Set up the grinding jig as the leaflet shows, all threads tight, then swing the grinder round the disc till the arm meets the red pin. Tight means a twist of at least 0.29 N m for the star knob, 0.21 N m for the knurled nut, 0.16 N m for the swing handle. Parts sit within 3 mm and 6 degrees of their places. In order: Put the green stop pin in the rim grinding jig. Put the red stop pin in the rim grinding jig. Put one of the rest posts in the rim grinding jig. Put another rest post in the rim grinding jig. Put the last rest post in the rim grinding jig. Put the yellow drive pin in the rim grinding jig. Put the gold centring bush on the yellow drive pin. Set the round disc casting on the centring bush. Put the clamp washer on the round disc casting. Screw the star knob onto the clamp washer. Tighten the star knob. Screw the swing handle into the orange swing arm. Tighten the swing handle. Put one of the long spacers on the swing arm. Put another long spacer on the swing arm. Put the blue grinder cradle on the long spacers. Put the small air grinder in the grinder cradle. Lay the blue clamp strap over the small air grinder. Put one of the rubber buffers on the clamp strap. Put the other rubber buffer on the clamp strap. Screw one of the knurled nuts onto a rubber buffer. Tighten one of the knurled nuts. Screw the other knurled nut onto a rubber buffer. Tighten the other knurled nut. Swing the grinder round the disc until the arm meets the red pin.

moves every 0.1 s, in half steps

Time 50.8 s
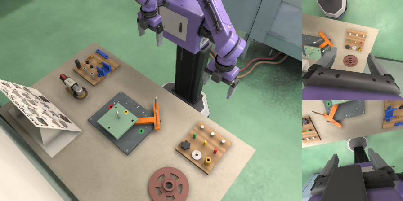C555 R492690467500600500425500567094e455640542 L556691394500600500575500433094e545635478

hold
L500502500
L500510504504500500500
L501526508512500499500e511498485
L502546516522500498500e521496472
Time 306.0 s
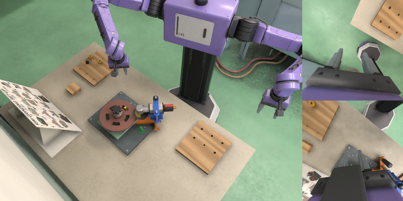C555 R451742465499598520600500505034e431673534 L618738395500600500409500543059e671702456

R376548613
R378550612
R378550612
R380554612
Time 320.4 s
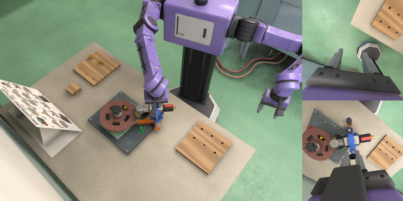C555 R497730403499598521600500505020e487681475 L618738395500600500409500543059e671702456

hold
hold
R496504500486500499500
R496508498470500499500
R498510496451500497500
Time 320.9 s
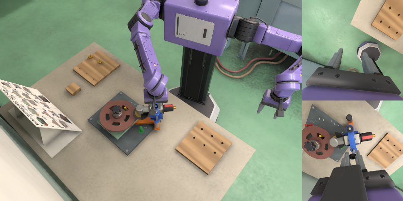C555 R496732403498599512600501506020e481678477 L618738394500600500409500543059e671702456

R502508496439500494500
R502506496433500494500
R504506498431500495500
R504510498433500494500
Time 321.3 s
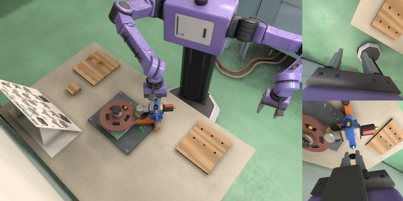C555 R496733402500597474600501505020e460672489 L618738395500600500409500543059e671702456

R504518498439498494500
R502532500457498494500
R502542500e475512516
R502540500e494510501
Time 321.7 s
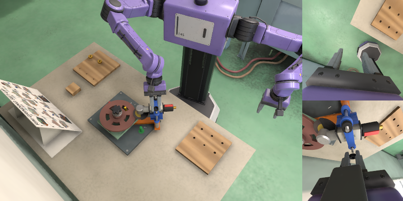C555 R497738402503588452600500506020e449673497 L617737395500600500409500543059e671702456

R502530498
R500526500
R500526502
R498524502
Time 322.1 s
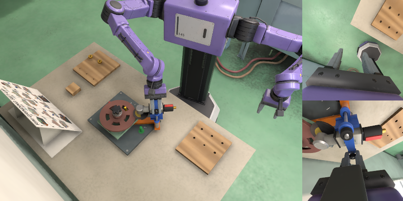C555 R497743402503587452600500506020e449675496 L618738395500600500409500543059e671702456

R498520502
hold
hold
hold
hold
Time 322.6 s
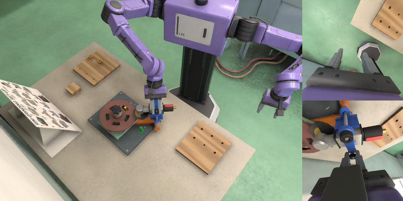C555 R497743402503587451600500506020e449675496 L618738395500600500409500543059e671702456

R498494502
R498470502
R498446502508500501500
R498428500512500501500
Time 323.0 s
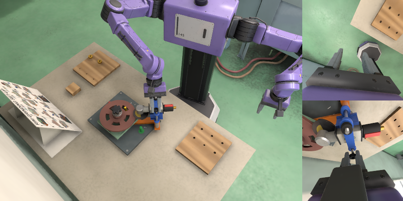C555 R497738402503588453600500506020e449673497 L617738394500600500410500543059e671702456

R500444502532500503500
R500470504553500503500
R502490504569500505500
R500496504573500505500
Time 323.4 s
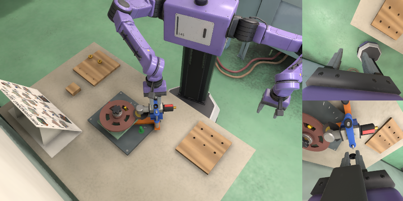C555 R496732403501598481600500506020e459671491 L618737395500600500409500543059e671702456

R502494504571500505500
R503490506565500504500
R503490506549500503500
R504492504530500501500
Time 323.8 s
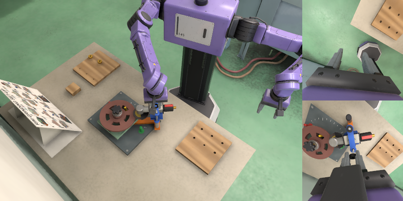C555 R497731403499599517600500506020e481677478 L618738394500600500409500543059e671702456

R502496502514500501500
hold
hold
hold
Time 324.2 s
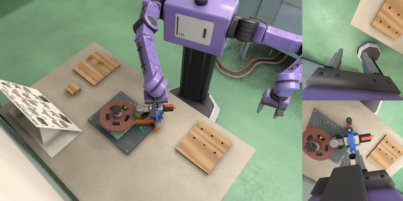C555 R497731403499598520600500506020e487681475 L618738395500600500409500543059e671702456

R500500500
hold
hold
hold
R496504500488500501500
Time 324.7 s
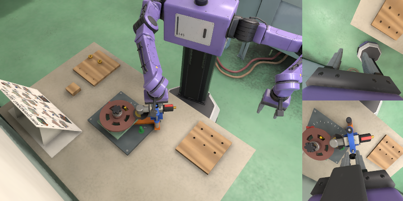C555 R497731403499598520600500506020e487681475 L618738395500600500409500543059e671702456

R496508498472500499500
R496510496451500497500
R500508496439500494500
R502506498433500494500
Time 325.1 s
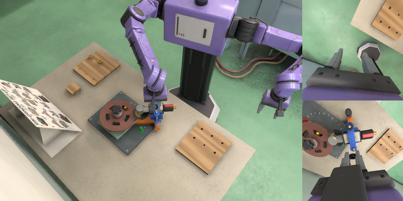C555 R496733403499600499600501506020e471672483 L618738394500600500409500543059e671702456

R504504498431500495500
R504510496433500494500
R504516498439500494500
R504530500457498494500
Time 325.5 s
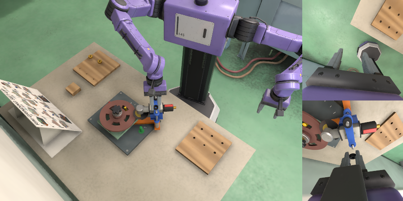C555 R496734402501592461600501505020e454670495 L618738395500600500409500543059e671702456

R502540502
R502538500492500499500
R500530500
R500520500
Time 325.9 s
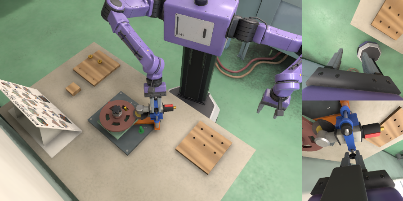C555 R497740402503588452600500505020e450672497 L618738395500600500409500543059e671702456

R500514502
R498510500
hold
R500502500
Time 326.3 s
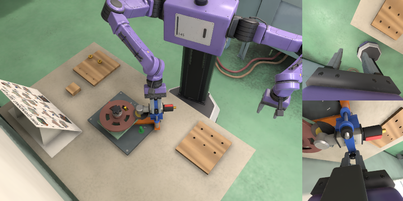C555 R497742402503588452600500505020e450673496 L618738395500600500409500543059e671702456

R500500500
hold
hold
R500500500514500501500
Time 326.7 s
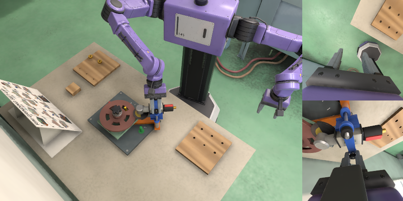C555 R497742402502588452600500505020e450673496 L618738395500600500409500543059e671702456

R500502502526500501500
R498502502538500502500
R498502502543500504500
R498500504545500504500
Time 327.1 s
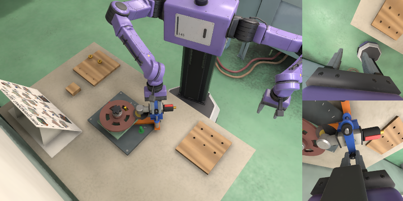C555 R497742402501596472600500505020e455673491 L618738394500600500409500543059e671702456

R498500504545500504500
R498500502542500502500
R498500502542500502500
R498500502542500502500
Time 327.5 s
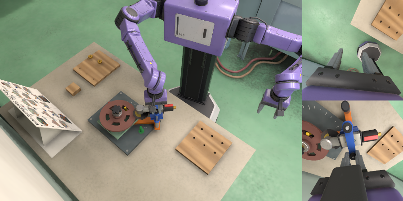C555 R497742403500600498600500506020e466675483 L618738395500600500409500543059e671702456

R498500502539500504500
R498502500520500502500
R498504498498500502500
R498508498482500500500
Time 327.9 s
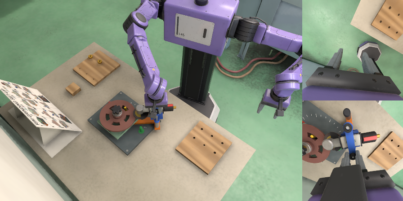C555 R497742403499600509600500506020e476679479 L618738395500600500410500543059e671702456

R498510498478500498500
R498510498
R500506498492500499500
hold
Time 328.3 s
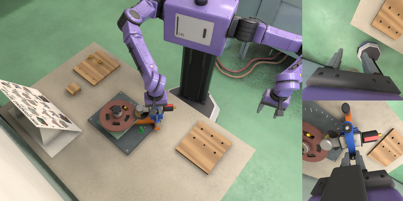C555 R497744403500600500600500506020e470677481 L618738395500600500409500543059e671702456

hold
hold
R500502500500500500520
hold
hold
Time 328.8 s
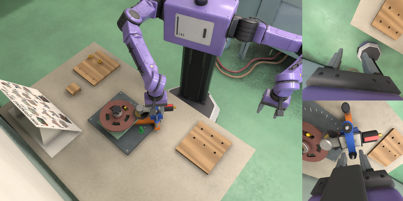C555 R497744403500600500600500506040e469677482 L618738395500600500409500543059e671702456

hold
R498496500
R498478502
R495458507
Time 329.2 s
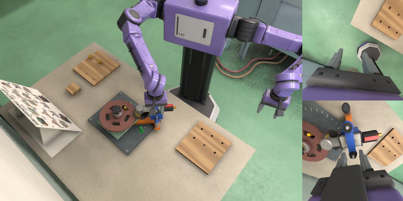C555 R497742403500600500600500506040e469677482 L618738395500600500409500543059e671702456

R477446532500494500500
R454448563500488500500
R427464596500482500500
R411484615500478500500
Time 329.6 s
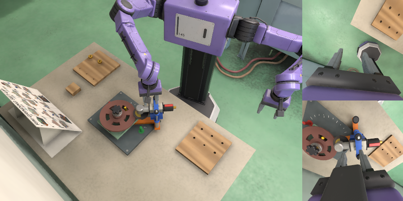C555 R489735414500600499599500513040e461670489 L618738394500600500409500543059e671702456

R404504626502476500500e394472611
R404518628502476500500e403484618
R406526628502476500500
R406530628502476500500
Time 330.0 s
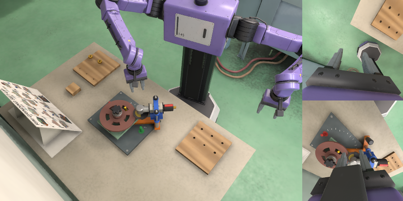C555 R475737432500600499597501525040e444666509 L618738395500600500409500543059e671702456

R406532628502474500500
R404536628504474500500
R406540628504476500500
R406542626502476500500
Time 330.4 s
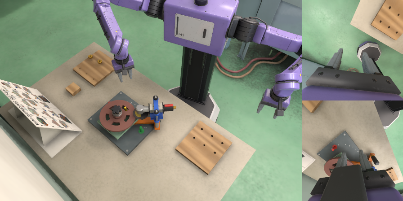C555 R457743456500600499592500540040e432671532 L618738395500600500409500543059e671702456

R406542626502476502500
R406544626502476502500
R408546626502476502500
R412550623502474500500
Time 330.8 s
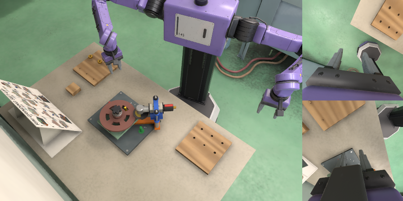C555 R443749474500600499586501551040e427684557 L618738395500600500409500543059e671702456

R411552621502474500500e523698630
R413554619502476500500
R408558626504478502500
R408558628504480504500
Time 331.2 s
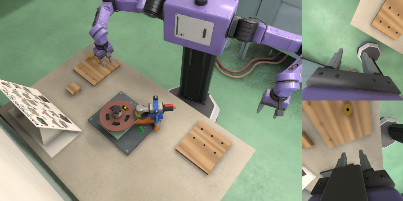C555 R426759497501600498577500564040e433716578 L618738395500600500409500542059e671702456

R412558623504478504500
R415558615504480504500
R429552595504482502500
R445546574504486502500
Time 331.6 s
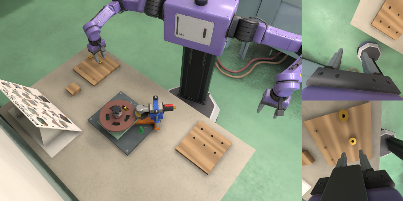C555 R413768515501600499569500573040e445725591 L618738395500600500409500543059e671702456

R466532545
R480524526
hold
hold
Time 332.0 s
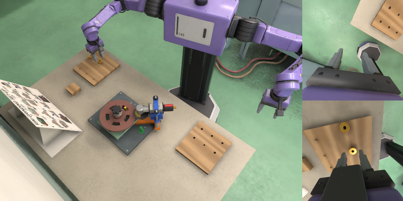C555 R410772519500600500567500574040e448726593 L618738395500600500409500543059e671702456

hold
hold
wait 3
R500516500
R500532500
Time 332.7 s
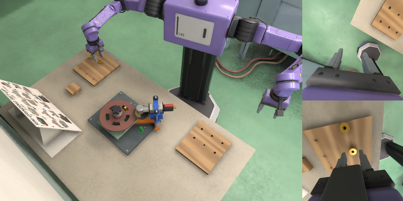C555 R410773519500600500567500574040e448726593 L618738395500600500409500543059e671702456

R500544502
R500544500
R502532500
R502516500
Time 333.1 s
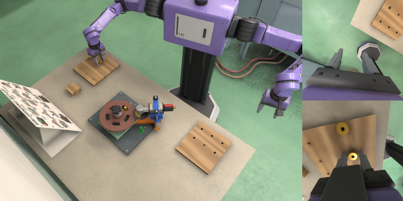C555 R410780519500600500567500574040e449728593 L618738395500600500409500543059e671702456

hold
hold
R500500500500500500460
hold
